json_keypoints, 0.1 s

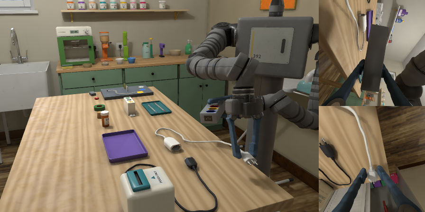R 693 29 73, 24 17 -96, -63 78 -2, 33. L 452 -150 108, 32 -94 -15, 5 -14 99, 41. Camera 1416 136 465, -83 -45 -33, -48 88 -1
{"right": {"points": [664.1, 9.4, 188.2, 709.5, 8.7, 74.0, 676.0, 50.0, 72.8]}, "left": {"points": [413.6, -38.2, 125.7, 453.4, -154.8, 137.8, 450.6, -146.1, 77.7]}}

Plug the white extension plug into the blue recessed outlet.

{"right": {"points": [662.2, -9.6, 214.9, 703.5, 2.0, 102.4, 688.8, 15.4, 100.2]}, "left": {"points": [421.0, -34.4, 133.8, 459.8, -150.7, 136.4, 456.0, -141.8, 86.1]}}
